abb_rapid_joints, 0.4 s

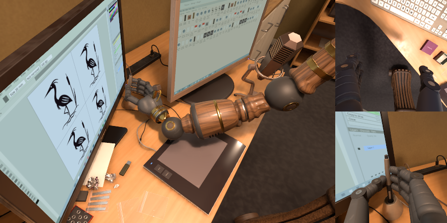R joints 13 11 54 -102 -59 -143, 597 -547 101, 51 -85 12, -85 -52 -10, 6, tips 0 -19 145, 23 4 145, 0 5 146, -23 6 146. L joints 49 0 57 0 -106 90, 699 236 189, 0 0 -100, 0 -100 0, 126, tips 0 76 145, 23 -74 147, 0 -74 147, -23 -74 147. Torso joints 797. Camera 607 65 582, -17 -68 -71, -98 18 7
T_ROB_R: MoveAbsJ [12.8,10.9,54.0,-101.9,-59.2,-142.7], vmax, fine, tool0;
T_ROB_R: g_MoveTo 6.4;
T_ROB_R: Set_thumb [0.0,-18.8,144.7];
T_ROB_R: Set_index [23.0,4.4,145.4];
T_ROB_R: Set_middle [0.0,5.3,146.3];
T_ROB_R: Set_ring [-23.0,5.6,145.8];
T_ROB_L: MoveAbsJ [49.3,0.0,56.6,0.0,-105.9,90.0], vmax, fine, tool0;
T_ROB_L: g_MoveTo 126.1;
T_ROB_L: Set_thumb [0.0,75.8,144.9];
T_ROB_L: Set_index [23.0,-74.1,146.5];
T_ROB_L: Set_middle [0.0,-74.1,146.5];
T_ROB_L: Set_ring [-23.0,-74.1,146.5];
Set_torso [796.9];

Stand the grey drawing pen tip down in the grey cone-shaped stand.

T_ROB_R: MoveAbsJ [13.6,10.8,52.1,-102.7,-59.3,-141.5], vmax, fine, tool0;
T_ROB_R: g_MoveTo 0.0;
T_ROB_R: Set_thumb [0.0,-12.8,143.0];
T_ROB_R: Set_index [23.0,-0.3,143.5];
T_ROB_R: Set_middle [0.0,3.3,145.6];
T_ROB_R: Set_ring [-23.0,1.1,144.0];
T_ROB_L: MoveAbsJ [49.4,-0.1,56.3,-0.1,-105.8,90.0], vmax, fine, tool0;
